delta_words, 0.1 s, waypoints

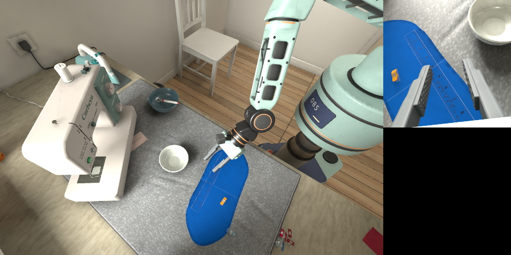R 80 580 231, -60 69 -40, -55 0 83, 40. Camera 658, 3 83 56, 100 -3 0

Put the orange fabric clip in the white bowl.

R right 50 down 10 near 80 tipnear 2 ccw 17 tipleft 2
